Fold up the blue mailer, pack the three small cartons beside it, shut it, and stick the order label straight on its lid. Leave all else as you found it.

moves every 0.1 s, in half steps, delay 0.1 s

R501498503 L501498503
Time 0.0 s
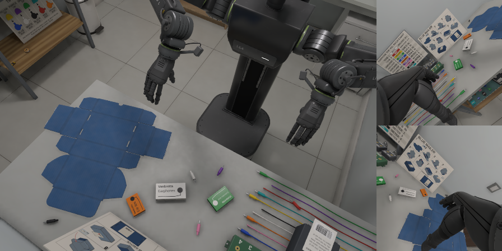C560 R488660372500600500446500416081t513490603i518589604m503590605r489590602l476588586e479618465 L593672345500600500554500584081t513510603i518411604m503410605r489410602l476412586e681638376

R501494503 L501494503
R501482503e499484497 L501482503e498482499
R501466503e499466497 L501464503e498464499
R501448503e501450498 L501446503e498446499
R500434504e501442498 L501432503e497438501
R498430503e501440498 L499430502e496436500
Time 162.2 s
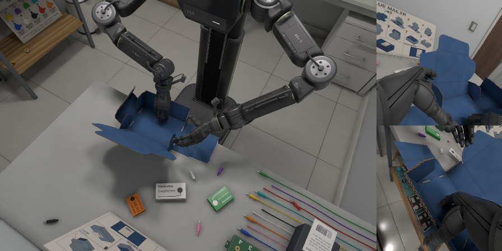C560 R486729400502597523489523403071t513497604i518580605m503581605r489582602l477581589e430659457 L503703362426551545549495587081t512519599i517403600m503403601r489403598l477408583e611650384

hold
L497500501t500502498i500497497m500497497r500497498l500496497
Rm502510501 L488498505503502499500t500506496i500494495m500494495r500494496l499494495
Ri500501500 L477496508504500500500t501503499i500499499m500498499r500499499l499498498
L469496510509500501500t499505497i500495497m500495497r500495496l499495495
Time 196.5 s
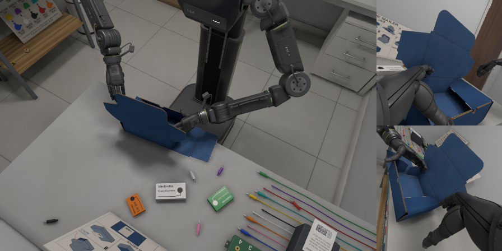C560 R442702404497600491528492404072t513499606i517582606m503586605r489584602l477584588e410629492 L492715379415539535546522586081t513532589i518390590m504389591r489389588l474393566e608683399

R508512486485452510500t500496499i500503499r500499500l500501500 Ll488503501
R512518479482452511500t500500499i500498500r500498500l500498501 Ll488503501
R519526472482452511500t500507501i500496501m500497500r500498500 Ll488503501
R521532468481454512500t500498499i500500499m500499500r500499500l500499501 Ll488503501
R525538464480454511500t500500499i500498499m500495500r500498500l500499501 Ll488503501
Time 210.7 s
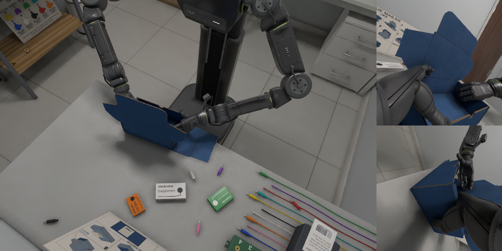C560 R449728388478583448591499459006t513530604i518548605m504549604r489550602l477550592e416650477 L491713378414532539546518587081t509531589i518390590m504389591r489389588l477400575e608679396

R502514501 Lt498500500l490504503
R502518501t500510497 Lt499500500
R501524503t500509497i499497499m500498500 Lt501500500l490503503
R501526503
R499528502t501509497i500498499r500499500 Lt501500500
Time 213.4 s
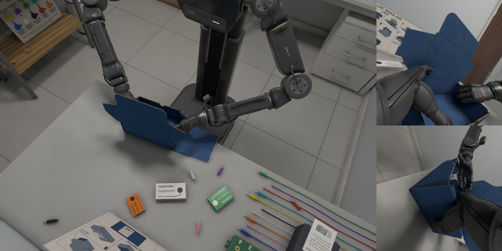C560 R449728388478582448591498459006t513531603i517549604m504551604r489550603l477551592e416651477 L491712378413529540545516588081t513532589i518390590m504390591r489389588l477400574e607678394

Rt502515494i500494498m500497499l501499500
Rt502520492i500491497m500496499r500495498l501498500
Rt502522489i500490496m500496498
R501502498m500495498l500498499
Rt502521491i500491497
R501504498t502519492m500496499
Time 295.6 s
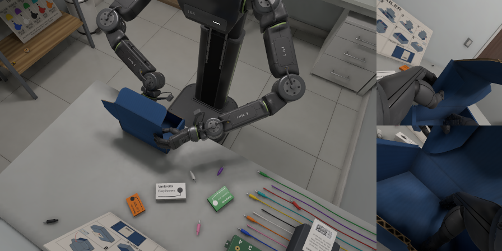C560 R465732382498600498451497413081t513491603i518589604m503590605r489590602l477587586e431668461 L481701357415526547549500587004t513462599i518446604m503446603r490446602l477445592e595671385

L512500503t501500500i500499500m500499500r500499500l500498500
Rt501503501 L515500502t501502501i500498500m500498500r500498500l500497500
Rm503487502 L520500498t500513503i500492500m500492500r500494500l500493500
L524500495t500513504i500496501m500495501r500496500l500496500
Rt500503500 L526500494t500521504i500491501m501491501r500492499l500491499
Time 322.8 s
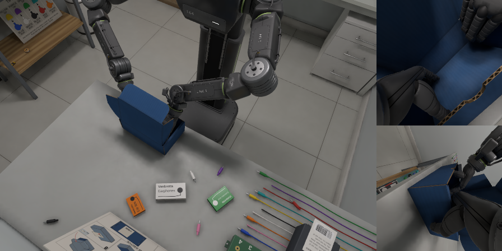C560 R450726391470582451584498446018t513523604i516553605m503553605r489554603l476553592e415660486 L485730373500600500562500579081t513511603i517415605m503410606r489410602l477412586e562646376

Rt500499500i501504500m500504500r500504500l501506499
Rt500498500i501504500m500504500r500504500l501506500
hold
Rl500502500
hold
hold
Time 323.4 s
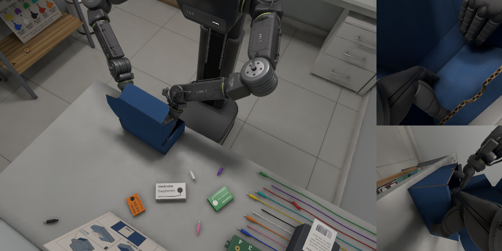C560 R450726391470582451584498446024t513521604i518557605m503557605r489558603l477560592e415660486 L484730373500600500562500579081t513511603i517414605m503410606r489410602l477412586e562646376

R503494502t500499500i500501500m500502500r500501499l500501500
R512474516
R520452530t500498500i500502500r500502500l500502500
R525434540
R527426545499500497500t500498500i500502500m500501500
R524418542504506486500r500501500
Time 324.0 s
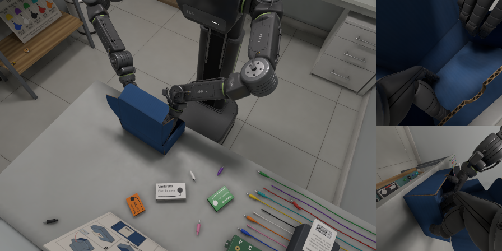C560 R453717396470582451584498446028t513519604i518560605m503559605r489560602l477562592e413658491 L485730373500600500562500579081t513511603i517414605m503410606r489410602l477412586e562646376

R519414536509514473500t500497500i500502500m500503500r500502500l500502500
R505416531510518462500t500498500
R492420526511520458500t500497500i500503500m500503500r500503500l500503500
R477430524512522456500
R467438521513522454500t500497500i500503500m500502500r500503500l500503500 L499498502500498500500
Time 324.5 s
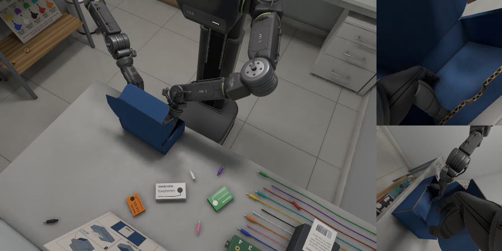C560 R454702402485590459575483436034t513516604i518563605m503563605r489563602l477565592e410650499 L484730373500600500562500579081t513511603i517414605m503410606r489410602l477412586e562646376

R456448516513524454500 L487502506500488500500
R446458513513524454500t500497500i500502500m500503500r500502500l500503500 L477506512499480502500
R440468507512522456500 L475512511499478502500
R437474505510522455500t500497500i500502500m500503500r500502500l499502500 L481518510498484499500
R436480500510522455500r500502500 L490522506
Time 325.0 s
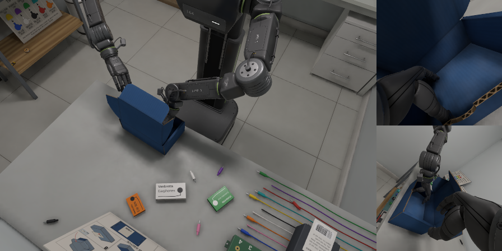C560 R444694405508594467557469424041t513513604i518565605m503566605r489566602l477568592e410647507 L481731374500600500553500585081t513511603i517413605m502411605r489410602l477412586e557648377

R436488495511524453500t500498500i500503500m500502500r500503500l500502500 L497526505500496500500
R435494488511524453500 L501526503
R436500484510524455500t500498500i500502500m500502500r500502500l500502500 Lm503500501
R439502481510522455500 Li501497499
R443504479510522455500t500498500i500502500m500502500r500502500l500502500 Lt501499501m504500502
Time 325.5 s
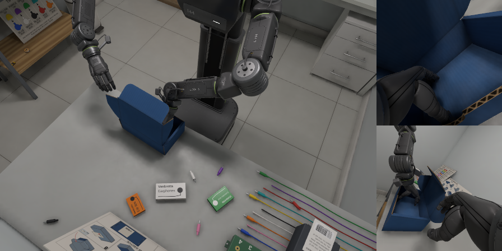C560 R432693403532590471533461414046t512510604i518568605m503569605r489569602l477571592e410650508 L480732374499600497551503586081t512512602i517413605m501411604r489410602l477412586e556650378

R448506475510524455500 Lt501498501
R451508472512524456500t500498500i500502500m500502500r500502500e503518474 Lt502498501i500498499
R456510468512524456500l500501500e505522471 Lt502497501i500499500m505500503
R459512467510524455500t500498500i500502500r500502500l500501500e508528470
R464512466510524455500e513544469 Li500499500
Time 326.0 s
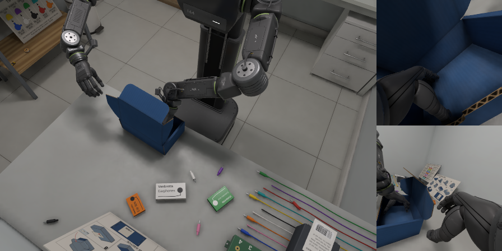C560 R424694398554579471506462408050t512508604i518571605m503571605r489571602l477573592e411655502 L480732374499600497551503586081t512512603i518411604m502411604r489410602l477412586e556650378

R468512463510524455500m500501500l500501500e516548468 Lt502497501m505500503
R472514461510524455500e519548467
R476514461510524455500e520546465 Lt502496501m506499503
R480514459510524455500e523546465
R485516457512524456500e523542465
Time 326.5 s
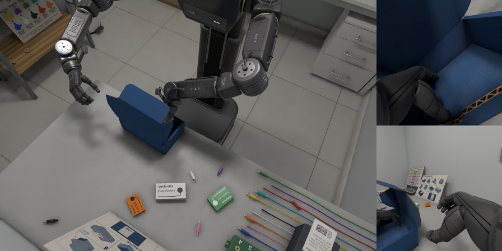C560 R419695391571561465480470407052t512507604i518572605m503572605r489572602l477574592e415664496 L480732374498600496550504586081t513511603i518411604m503410606r489410602l477412586e556650378

R488516456512524456500e521538464 Lt502496501
R492514454510524455500e523536465
R495514453510524455500e523532465 Lt502496501m506499501
R497514452510524455500e524532466 Lt502495501
R500514452510524455500e526532467
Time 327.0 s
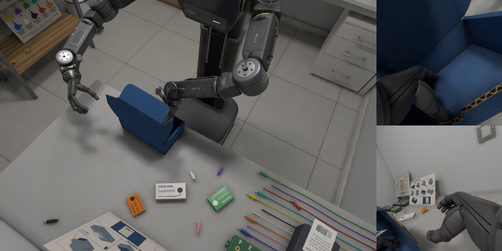C560 R418697382581540457459486410052t512507604i518572605m503572605r489572602l477574592e420671488 L481732374498600496550504586081t513511603i518412604m503410606r489410602l477412586e556650378

R504514454511522458500 Lt502494501m506500501
R504510465506516469500 Lt502496501
Lm506501501
R502502489 Lm504503501
Lm504503501
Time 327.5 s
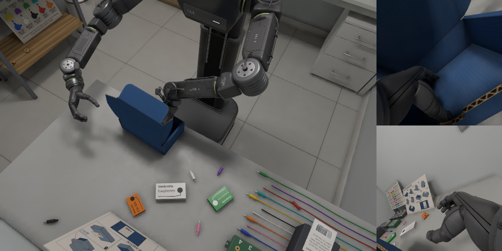C560 R418698376583526450449499414052t512507604i518572605m503572605r489572602l477574592e423675484 L480732374499600497551503586081t513511603i518412604m505408605r489410602l477412586e556650378

Lm503504501
R499502497
Lt501496500
R503502499501502498500 Lm503505503
R522506506503508499500 Lm502505503
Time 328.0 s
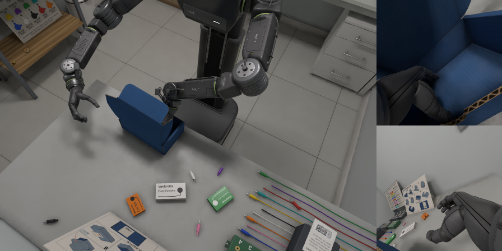C560 R419698376583526450448499414052t512507604i518572605m503572605r489572602l477574592e423675484 L480732374499600498551502586081t513511602i518411604m505408604r489410602l477412586e556650378

R541512510503512499500 Lm502506503
R540512511501512498500
R530510512 Lm502507503
R528508523 Lm502508503
R534504538500500500500
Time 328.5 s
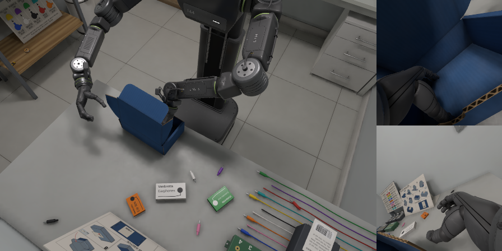C560 R425699378579526445443500418052t512507604i518572605m503572605r489573602l477574592e422677492 L480732374499600498551503586081t513511602i518411604m504408604r489410602l477412586e556650378

R546506545 Lm502509503
R554506543 Lm501509503
R562506529 L502524501
R568506514t501498500 Lm501510504
R568506493
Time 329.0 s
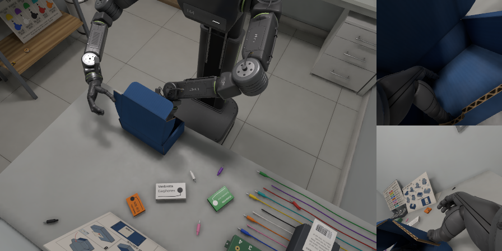C560 R435700386579526445443500418049t512510604i518572605m503572605r489573602l477574592e421677501 L480732374499600497551503586081t512511602i518411604m503408605r489410602l477412586e556650378

R561506478t501499500i500497500m500497500r500497500l500497500 Lm502511504
R551504472t501503500m500499500
R538504474t501510499i500495500m500498500r500494500l500494500 Lm502511503
R527502476t501521497i500490500m500496500
R521502480t501522496i500489499m500494500r500495500l500495500 Lt502496501m502512502
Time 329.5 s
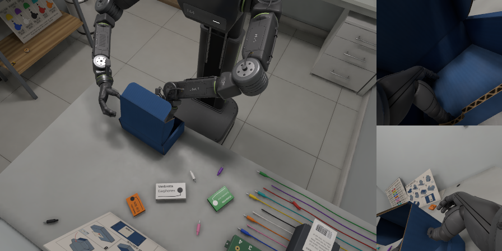C560 R444701382580526446444500417037t513518603i518566605m503569605r489567602l477569592e422677498 L480732374498600497551504586081t512511602i518411604m503409605r489410602l477412586e556650378

R518502480t502526493i499485498m500490499r500496500l500496500
R516504479t501517495i500488498m500491499r500495500l500495500
R515502478t501510497m500493499r500493500l500493500
R514502480t500505499m500495500r500492500l500492500 Lm502512503
R514500480t500502500r500493500l500493500
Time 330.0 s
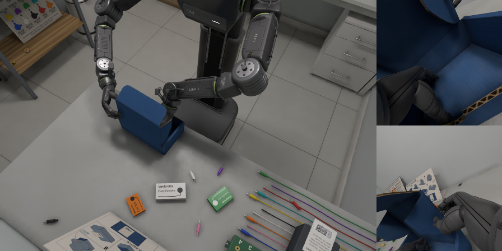C560 R447701379580526445443500418007t514536600i518555604m503558604r489559602l477560592e422677495 L480732374499600497551503586081t512511602i518411604m503409605r489410602l477412586e556650378

R514500480t501503500m500497500r500495500 Lm502513503
R515500478r500497499 Lt503495501
R513500477t502508497i499494498m500497499r500497499l500498500
R512502479t502513494i499492498m500496499r501497499
R509502480m500496499l500498500 Lm502514503
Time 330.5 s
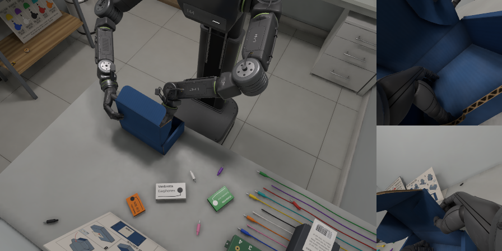C560 R448701376580526445443500418002t513538600i517552603m503554603r489554602l477555592e422677492 L480732374499600497551503586081t513511602i518411604m503409605r489410602l477412586e556650378

Rt502510496l500498500
R510502487t502507498i500494499m500498500r500499500
R508502493t501502499i500498499m500499500l499500500 Lm503515503
R507502500t500501500i500499500m500499500l500501500 Lt502496501
R504502505t500499500i500500499m500501500r500501500
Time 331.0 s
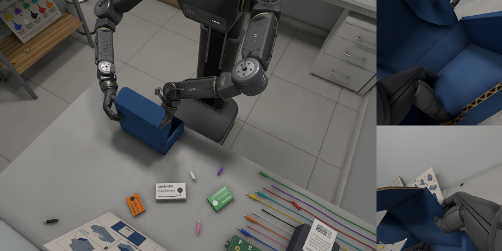C560 R448701376579526445443500418003t513537600i517552604m503553604r490554602l477555592e422677491 L480732374499600497551503586081t513511602i518411604m503409605r489410602l477412586e556650378

R500502507t500501500i500499500m500500499r500499500 Lm503516503
R497502510t500501500i500500499m500501500r500501500l500501500
R495502513t500499499i500502500m500502500r500502500l500502500
R491502516t500489501i500509500m500509500r500508499l499506500e494494515 Lt500495501m502516503
R486500517t500490501i500506501m500505500r500504499l500505500
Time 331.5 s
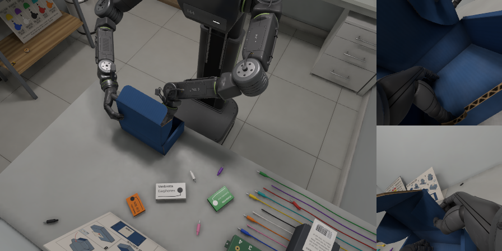C560 R448701378580526445444500417012t513532601i517556604m503557604r490558602l477559592e422677494 L480732374499600497551503586081t514511602i518411604m504409605r489410602l477412586e556650378

R483498518t500484502i500510501m500508500r500508499l499510499 Lm502517503
R482498520t500486502i500504501m500502501r500502500l500505500 L504520505
R475498523t501480502i500508501m500507501r500506501l500507500 L504502505t499495501
R469496530t501483501i500504501m500504501 L504480505m502518503e503478495
R458492541t500495501 L503448506e508456491
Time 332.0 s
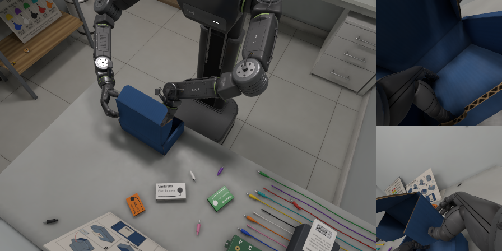C560 R444701382580526445443501418046t513508604i517567605m503567605r490566602l477569592e421676498 L480731374499600498551502586081t513507603i518412604m505413606r489410602l477412586e556649378

R456488549t500503500 L505416507t499502501
R467488541 L507392508t500504500m499494499
L510386510504500498500m498486498
L524394523516500493500m498486498e530428492
R499500502 L543406538530498487500t500499500i500501500m499493498r500502500l500501500
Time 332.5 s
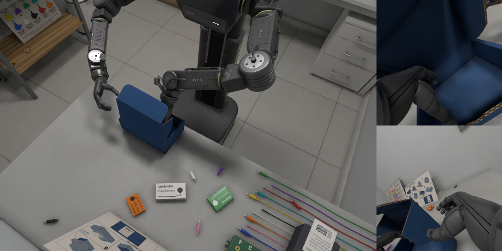C560 R437699389580526445443501418044t513510604i517568606m503567605r490567602l477570592e420675505 L481713376500600501551499586081t513510603i518412604m504414606r489410602l477412586e560637376

L559418554540496482500t499500500i500499500m500497499r500501500l499500500
L572428564546494480500t500499500i500499500
L580438569548492481500l500499500e557460498
L587450569548488481500i500499500m500501500l500501500e559452502
L597468567547484483500m500501500e565462503
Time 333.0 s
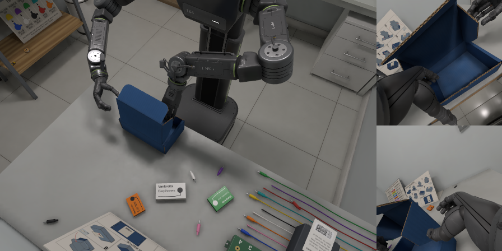C560 R437700388580526445443500418044t513511604i517568606m503567605r490567602l477570592e420675505 L495699388511595530545469584081t513509603i518411604m504411605r489411602l476412586e571627375

L608486562546478485500t500499501i500502501r500501500l500501501e579482504
L615514545539470488500i500501500m500501500
L615540517532464493500i500501500r500502500l500499499
L596558474516460500500m500501500
L568568433500460504500t500499500m500501500
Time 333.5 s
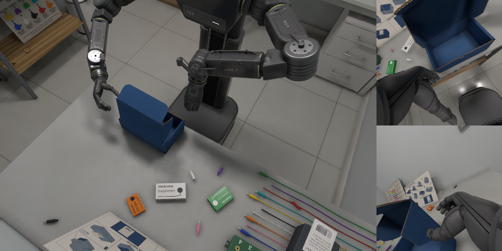C560 R437700388580526445443500418044t513511604i517568606m503567605r490567602l477570592e420675505 L515702395507584553526447581081t513508604i518414605m504413605r490413602l477414587e589628375

L534564400487464506500m500501500
L509554380479468509500t500499500i500501500m500501500r500501500l500500501e515524502
L488540368473474510500e490514497
L475530363471478511500
L466520363469482510500
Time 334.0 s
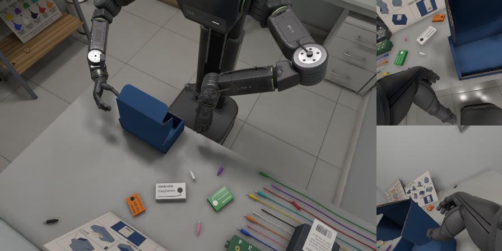C560 R437699388580526445443500418044t513511604i517568606m503567605r490567602l477570592e420675505 L517712372492590543511458590080t513507604i518415605m504414605r490414602l477414587e594633376

L460514361469484510500
L454508363469486510500
L451502364469486510500e440516488
L448498366469488510500e432510491
L446494365470490508500
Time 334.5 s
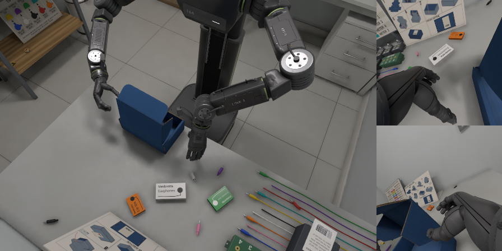C560 R437700388580526445443501418044t513511604i517568606m503567605r490567602l477570592e420675505 L508715345483595525504476597080t513507604i518415605m504414605r490414602l477415587e584636374

L443490366470490508500
L441486367470490508500
L440484368470490508500
L442484377470492508500
L457486411e419524513
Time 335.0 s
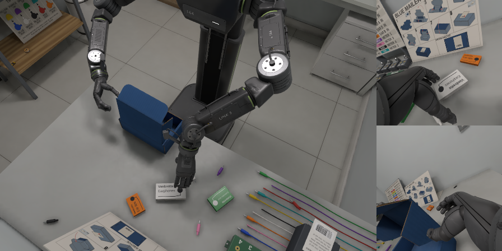C560 R437700388580526445443501418044t513511604i517568606m503567605r490567602l477570592e420675505 L496713317477597506498493600080t513507604i518415605m504414605r490414602l477415587e567641374

Le447512509
L489492480492498502500
hold
hold
L502498501497500501500
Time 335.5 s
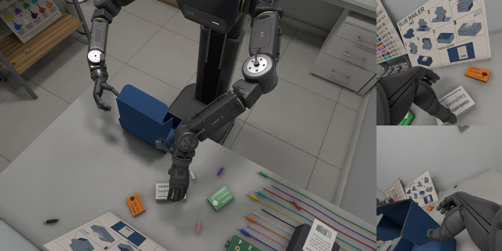C560 R437700388580526445443500418044t513511604i517568606m503567605r490567602l477570592e420675505 L493712311476597500497499600080t513507604i518415605m504414605r490414602l477415587e561642376

hold
hold
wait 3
R502498504 L501498503
hold
R501498505
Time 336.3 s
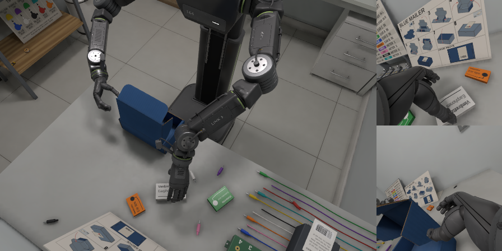C560 R437700389580526445443501418044t513511604i517568606m503567605r490567602l477570592e420675505 L493712311476597499497500600080t513507604i518415605m504414605r490414602l477415587e562642375

R502498504
hold
hold
L500532504m500501500
L499566506
L499582506
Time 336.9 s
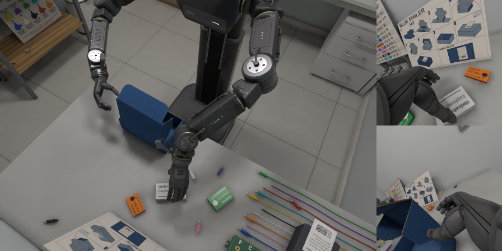C560 R438699389580526445443500418044t513511604i517568606m503567605r490567602l477570592e420675506 L492714311476597499497500600080t513507604i518415605m504414605r490414602l477415587e560645376

L501580505
L502568504
L502558504
L502538504
hold
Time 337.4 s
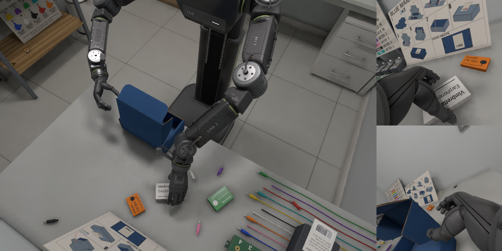C560 R437700389580526445443501418044t513511604i517568606m503567605r490567602l477570592e420675506 L492729311476597500497500600080t513507604i518415605m504415605r490414602l477415587e556654379

hold
Lt500496500i500504500m500503500r500503500l500499499
Lt500493500i500506500m500505500r500505500l499500500
Li500506500m500505500r500505500l499500500
Lt500494500i500506500m500505500r500505500l500499500
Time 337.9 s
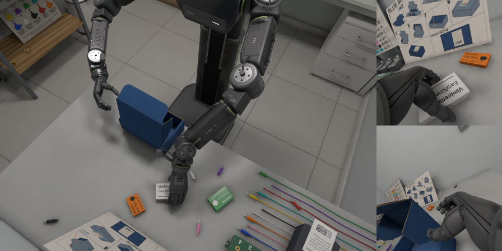C560 R437700389580526445443501418044t513511604i517568606m503567605r490567602l477570592e420675506 L492730311476597499497500600070t513502604i518420605m504418605r490418602l476414587e555655379

Lt500493500i500506500m500505500r500505500
Lt500493500i500506500m500505500r500505500l501500500
Lt500494500i500506500m500505500r500505500l500502501
Lt500494500i500506500m500505500r500505500l500503502
Lt500499500i500501500m500505500r500505500l500501500
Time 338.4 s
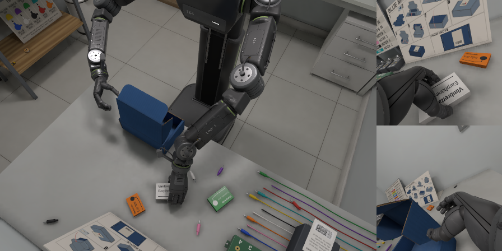C560 R437700389580526445443501418044t513511604i517568606m503567605r490567602l477570592e420675506 L492730311476597499497500600056t513495604i518427605m504425605r490425602l477415587e555655379

Lm500505500r500505500
Lt500493500i500504500m500501500r500506500l500503502
Lt500484499i500508500m500501499r500501500l500507503
Lt500475497i500512499m500503499r500501500l500511503
Lt500475497m500504499r500502500l500512502
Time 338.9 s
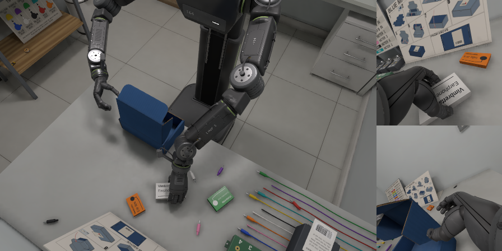C560 R437700389580526445443501418044t513511604i517568606m503567605r490567602l477570592e420675506 L492730311476597499497500600054t513494604i518428605m504427605r489428602l477421590e555655379

L502494504i499513499m500506499l500509501
L502472504t501477497l500501500
L503446502m500506500l500501500
L502426501i500513499e520448486
L502420504
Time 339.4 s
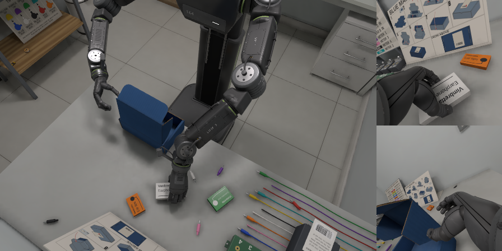C560 R437700389580526445443501418044t513511604i517568606m503567605r490567602l477570592e420675506 L492726311476597499497500600052t513493604i517428605m503428605r489428602l477429591e558651377

L502438504
hold
hold
L501494503
hold
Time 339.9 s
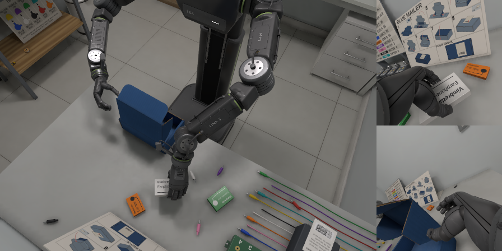C560 R437700389580526445443501418044t513511604i517568606m503567605r490567602l477570592e420675506 L492717311476597499497500600052t513493604i517428605m503428605r489428602l477429591e560645376

Lt499476496l500502500
L507496508500502500500
L532496537496512502500
L559494573493522505500
L578488605491530508500
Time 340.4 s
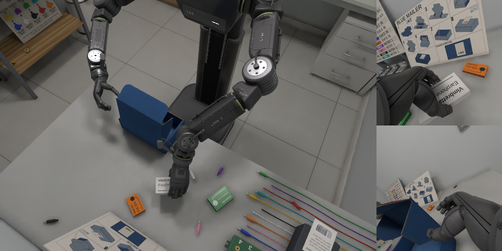C560 R437700389580526445443501418044t513511604i517568606m503567605r490567602l477570592e420675506 L495716315475597498502502600052t513493604i517428605m503428605r489428602l477429591e567643375

L582482626492532509500e652470500
L575474635495530509500e637478510
L567470640496530507500e623482518
L557466641497528505500e609488523
L551464644497526505500t498477497l500503501e598488526
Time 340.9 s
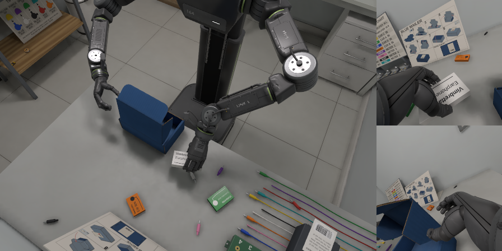C560 R438700389580526445443500418044t513511604i517568606m503567605r490567602l477570592e420675505 L510712341470595498521508597052t513493604i517428605m503428605r489428602l477429591e595638376

L541462646498524503500e582492526
L529462646498524503500e563492522
L510460647500524500500l501502500
L489462644501524498500
L458468633504524498500
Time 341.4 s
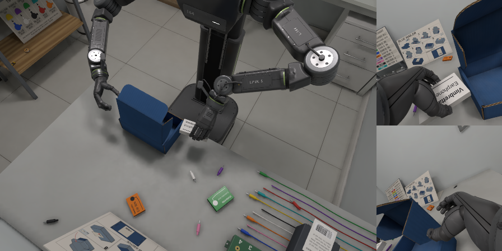C560 R438699389580526445443500418044t513511604i517568606m503567605r490567602l477570592e420675505 L514704369469595501536511593052t512493604i517429605m503428605r489428602l477429591e606637380

L427476615505524496500e411492470
L395490583507522492500e372488466
L373504549506518490500e350492467
L360516514506514490500e345498480
L357524492507512492500e353502491
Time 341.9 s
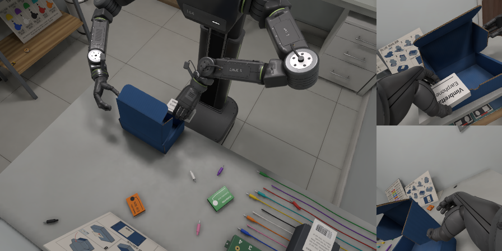C560 R437700389580526445443501418044t513511604i517568606m503567605r490567602l477570592e420675505 L495703384475596509549505587052t512494604i517429605m503428605r489428602l477429591e584636374

L359530472507510492500e363506502
L370532462506508494500t500476496l499502501e377510510
L406524467502506497500
L447512479
hold
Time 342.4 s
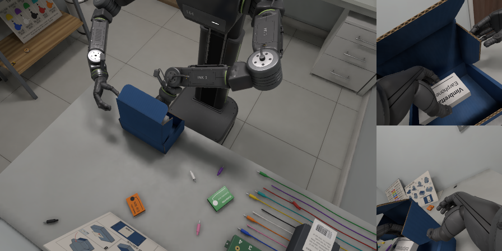C560 R437700389580526445443501418044t513511604i517568606m503567605r490567602l477570592e420675505 L472709379480597513554499584052t512493604i517429605m503428605r489428602l476429592e562637375

Lt501477497l500501500
L501498498
hold
L502504501
L502532501
L500562500
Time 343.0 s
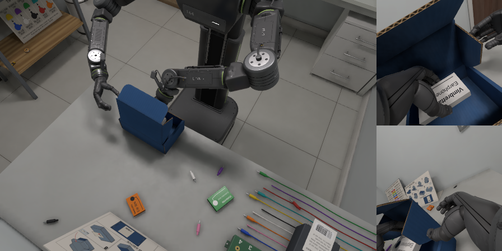C560 R437700389580526445443501418044t513511604i517568606m503567605r490567602l477570592e420675505 L471709378479597513554500584052t512493604i517429605m503428605r489428602l476429592e561638375

L500584500
L502592501e482560511
L503586502e484556512
L503572502t500482498i500509499m500504499l501501500e487544511
L503546502t500494500i500503500m500501500r500501500l500501500
